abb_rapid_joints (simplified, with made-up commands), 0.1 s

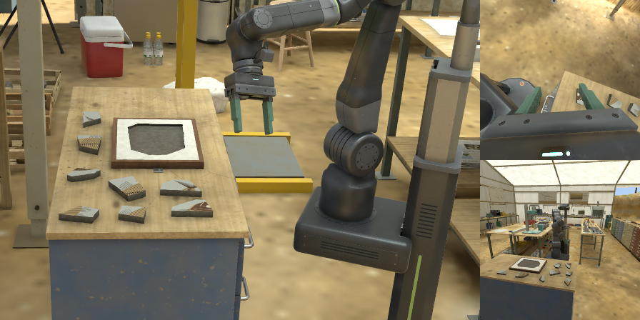R joints -46 2 93 35 77 80, 252 303 1104, -29 50 -82, 66 72 20, 73. Torso joints 392. Base. Camera -173 1927 1770, 24 -88 -41, -95 -29 6
MoveAbsJ [-46.2,2.0,92.8,34.8,77.0,79.6], v10, fine, tool0;
g_MoveTo 73.0;
Set_torso [391.8];
Set_base [0.0,0.0,0.0];

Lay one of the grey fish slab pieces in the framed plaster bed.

MoveAbsJ [-48.8,7.7,87.6,27.5,75.0,76.2], v300, fine, tool0;
g_MoveTo 61.0;
Set_base [0.0,0.1,0.0];
